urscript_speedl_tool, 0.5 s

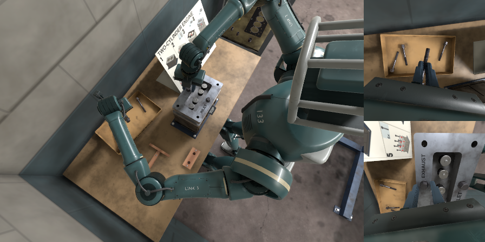R 26 674 379, 0 100 0, 95 0 -30, 30. L -273 733 286, -14 96 26, 80 -5 60, 8. Base. Camera 898, -1 95 32, 100 1 0

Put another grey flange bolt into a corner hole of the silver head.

speedl(in_tool([-0.007, 0.018, -0.094, 0.22, -0.20, -1.24]), a=5) # right
rq_move(186) # right
speedl(in_tool([-0.058, 0.110, -0.098, -0.16, -0.14, -0.78]), a=5) # left
rq_move(254) # left
set_base([0.000, 0.000, 0.000])
